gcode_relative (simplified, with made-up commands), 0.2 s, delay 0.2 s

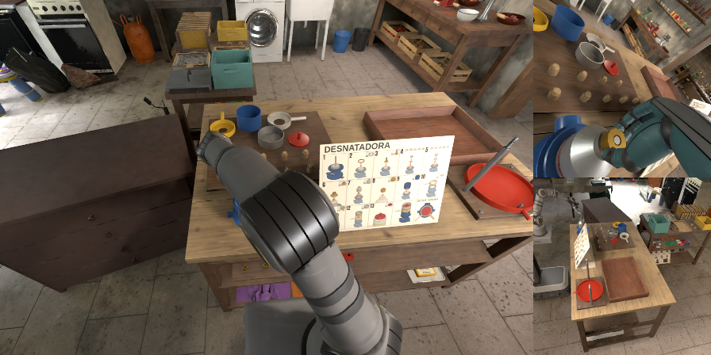R 498 153 197, 0 1 -100, 65 -76 -1, 21, tips 14 22 104, 18 56 105, 3 54 105. Base. Head -6 49. Camera 17 152 740, 66 -7 -75, -10 -99 0

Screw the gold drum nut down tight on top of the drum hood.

G91 G1 X-0.3 Y0.3 Z-0.2 A0.0 B0.0 C0.0 S6.1
